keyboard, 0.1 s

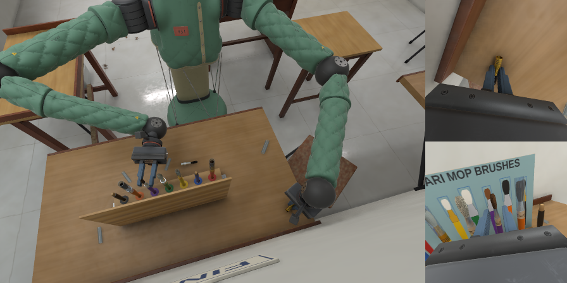R -221 645 178, -1 -3 -100, -100 -3 1, 26. L 302 795 131, 0 100 0, -60 0 80, 9. Base. Camera 807, 0 89 45, 100 0 0

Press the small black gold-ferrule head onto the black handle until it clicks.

R> w1 L> r1 w1 x8
